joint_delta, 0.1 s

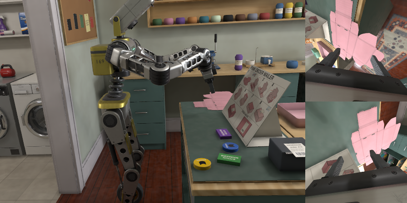R joints 70 40 -66 92 76 -74 51, 544 -133 1024, 29 35 -89, 1 93 37, 81. L joints 48 39 -31 83 74 -81 28, 567 220 1008, 32 -50 -80, -2 85 -53, 93. Torso joints 479. Base. Camera 323 -1507 1375, -7 95 -30, 100 6 -5

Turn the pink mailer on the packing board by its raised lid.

R441429478455368634557473 L345515615468632623388478 B500500500
